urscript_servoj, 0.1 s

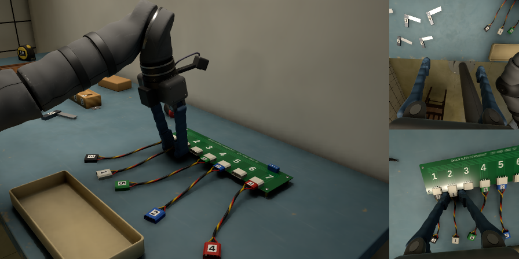R joints 44 -15 26 74 13 -122 37, 663 -277 23, 19 -5 -98, -27 -96 0, 25. L joints 94 24 -81 100 138 -124 98, 490 46 253, 0 0 -100, -38 -92 0, 124. Camera 121 -682 359, 77 50 -40, 55 -84 0
servoj([0.7726, -0.2556, 0.4533, 1.2974, 0.2310, -2.1301, 0.6424]) # right
rq_move(203) # right
servoj([1.6384, 0.4105, -1.4160, 1.7470, 2.4161, -2.1591, 1.7083]) # left
rq_move(0) # left

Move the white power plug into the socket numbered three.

rq_move(255) # right
